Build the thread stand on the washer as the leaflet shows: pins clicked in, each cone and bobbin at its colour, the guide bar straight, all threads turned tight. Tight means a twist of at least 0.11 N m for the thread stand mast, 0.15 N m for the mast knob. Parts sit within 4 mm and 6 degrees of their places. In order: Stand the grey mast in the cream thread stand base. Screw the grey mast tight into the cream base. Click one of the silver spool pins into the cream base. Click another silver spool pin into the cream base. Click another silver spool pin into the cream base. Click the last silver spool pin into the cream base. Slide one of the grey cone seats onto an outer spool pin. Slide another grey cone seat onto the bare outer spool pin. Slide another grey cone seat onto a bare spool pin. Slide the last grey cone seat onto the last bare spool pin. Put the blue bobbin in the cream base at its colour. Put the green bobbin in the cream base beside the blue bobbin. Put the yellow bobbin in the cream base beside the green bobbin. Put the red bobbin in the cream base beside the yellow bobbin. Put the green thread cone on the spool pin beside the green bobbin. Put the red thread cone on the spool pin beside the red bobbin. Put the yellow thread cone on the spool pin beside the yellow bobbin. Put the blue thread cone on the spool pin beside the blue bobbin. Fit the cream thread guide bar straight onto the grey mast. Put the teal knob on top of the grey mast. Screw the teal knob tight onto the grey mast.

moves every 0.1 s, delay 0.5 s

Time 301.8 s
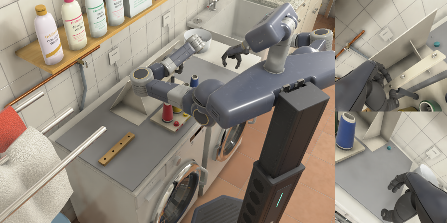C544 R593778632500600500411500545048t515515624i524578625m507579626r491540566l478539560e678705578 L512750580499600500587500450009t518470607i519438608m506455563r490458556l478459551e481708510

hold
L499501498
L499502498500500499500
L499503498
L499504498
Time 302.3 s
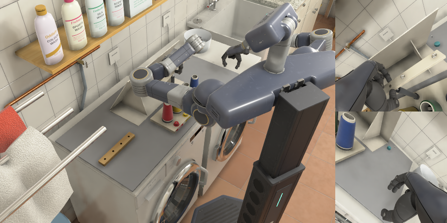C544 R593778632500600500411500545048t515515624i524578625m507579626r491540566l478539560e678705578 L511750579499600500587500450009t518470607i519438608m506455563r490458556l478459551e481709510

L500505498
L500505499
L500505499
L500504499
L500504498
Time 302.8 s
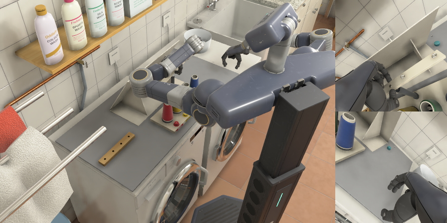C544 R593778632500600500411500545048t515515624i524578625m507579626r491540566l478539560e678705578 L511751579500600500587500450009t518470607i519438608m506455563r490458556l478459551e481709509

L500505498
L500505499
L500505499e500500500
L500505498
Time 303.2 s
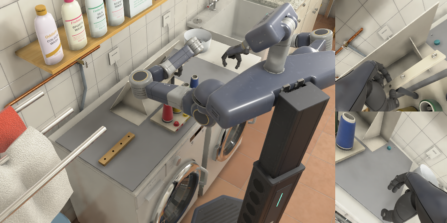C544 R593778632500600500411500545048t515515624i524578625m507579626r491540566l478539560e678705578 L511754579500600500587500450009t518470607i519438608m506455563r490458556l478459551e481711509

L499503498
L500501499
L500501499
hold
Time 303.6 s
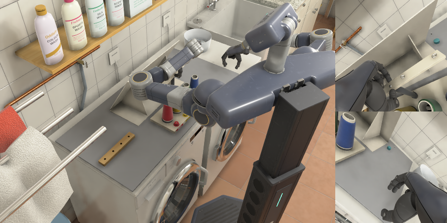C544 R593778632500600500411500545048t515515624i524578625m507579626r491540566l478539560e678705578 L511756579500600500587500450009t518470607i519438608m506455563r490458556l478459551e481712509

L500499499
hold
hold
hold
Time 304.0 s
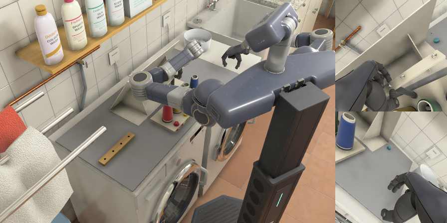C544 R594778632500600500411500545048t515515624i524578625m507579626r491540566l478539560e678705578 L511757579500600500587500450009t518470607i519438608m506455563r490458556l478459551e481712508

hold
hold
R513499502t500505500i500495500m500494499 L500500498500501500500t500496498i500505498
R527499505 L500500498500502500500t501500500i500501500
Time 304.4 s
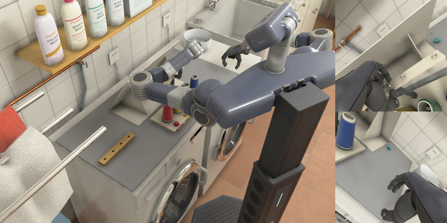C544 R593778632500600500411500545048t515515624i524578625m507579626r491540566l478539560e678705578 L511757579500600500587500450009t518470607i519438608m506455563r490458556l478459551e481712509

R540499508m500495500e518508486 L500500498500502500500t500502500i500499500
R548499510t500504500m500499500e519510483 Lt499503500i500497500
R551499511t500501500i500499500e517510484 Lt499504500i500496499
R551499511t500504500i500497500m500497500 L499498499t499506500i499493499m500501503r500501502l500501501
R551499511t500499500i500499500m500499500 L499489499t499503500i499495500m500500506r500503503l500502505
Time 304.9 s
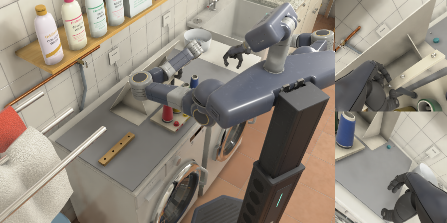C544 R597778633500600500411500545043t515518624i524576625m507576625r491540566l478539560e679705577 L511757579500600500586500449009t518470607i518437609m506455563r490458556l478459551e481712508

R551499511e508508490 L499476499m500500506r500501506
R550499511i500501500m500501500e505505493 L500463499500499500500m500500506r500501504e501478504
R548499510e502505496 L500454499m500501505l501500502e503461504
R539500508e500504499 L500457498500499500500m500501504r500500502e502454500
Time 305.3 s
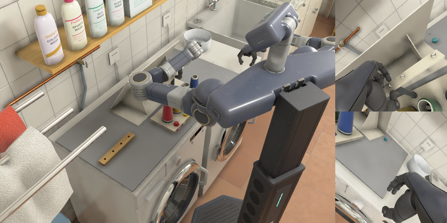C544 R619778638500600500411500545037t515521624i524573625m507573625r491540566l478539560e688709569 L511758579500600500585500448015t518474607i518434608m506455563r490458556l478459551e480712508

R528499506 L500466498r500500502l500500502e504457498
R518498503 L499477498500499500500r500500502l500500502e504470498
R510498501 L499486499r500500502e503483499
L499494499r500500502l501500502e502492500
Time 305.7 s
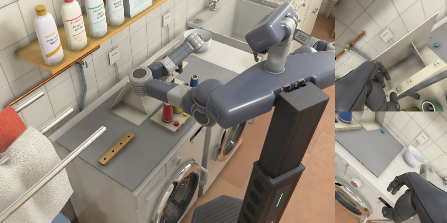C544 R641778644500600500411499545037t515520624i524572625m507572625r491540566l478539560e692713564 L511745579500600500586500449019t517476607i517430608m506456571r490460562l478461556e480707509

hold
hold
R500499499
hold
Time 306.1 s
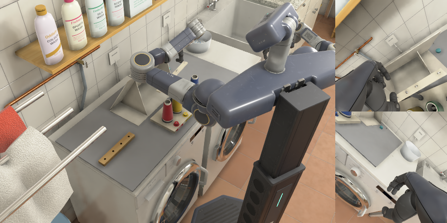C544 R653778647500600500411500545037t515520624i524572625m507572625r491540566l478539560e693714563 L511732579500600500587500450018t517476607i517430608m506457574r490460564l478461558e481689508

hold
hold
B500500506
B500500518
B500500530
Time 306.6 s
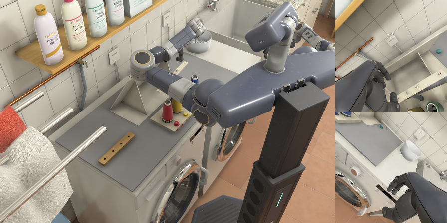C544 R654778647500600500411500545037t515520624i524572625m507572625r491540566l478539560e692714563 L511731579500600500587500450018t517476607i517430608m506457574r490460566l479461560e482687508

B499500541
B499500551
B500500560
B500499567
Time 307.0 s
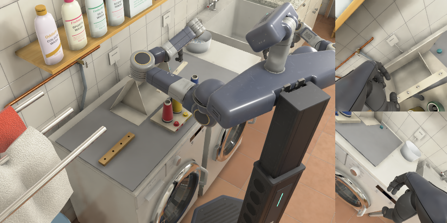C544 R651778648500600500410500544037t515520624i524572625m507572625r491540566l478539560e692714564 L510731578500600500587500451018t517476607i517430608m506457574r490460566l479461560e482687507

B499499572
B499500574
B499500575
L500499497 B499500573
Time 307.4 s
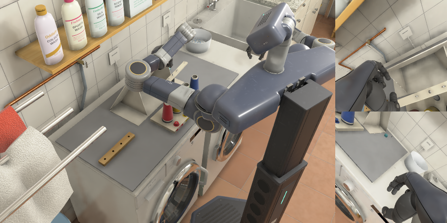C544 R627778653500600500405500531037t515520624i524572625m507572625r491540566l478539560e680714574 L496731565500600500593500464018t517476607i517430608m506457574r490460566l479461560e478687492

B499500570
B500500564
B500499556
B499499547
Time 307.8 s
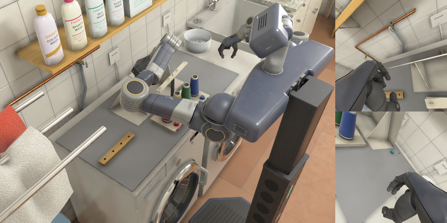C544 R586778655500600500400500509037t515520624i524572625m507572625r491540566l478539560e657714590 L479731540500600500599500485018t517476607i517430608m506457574r490460566l479461560e477687466

B499500536
B500500525
B500500513
hold
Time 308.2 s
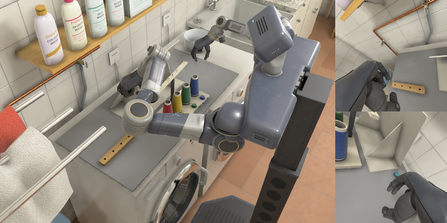C544 R549778648500600500401500488037t515520624i524573625m507572625r491540566l478539560e630714599 L468731513500600500600500506018t517476607i517430608m506457574r490460566l479461560e482687439

hold
hold
hold
hold
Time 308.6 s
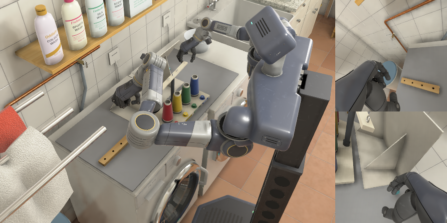C544 R532778642500600500402500478037t515520624i524573625m507572625r491540566l478539560e616714602 L465731499500600500599500516018t517476607i517430608m506457574r490460566l479461560e487687426

R499500499500501500500
R495504506500506501500
R489509513499513502500
R481515519497520504500
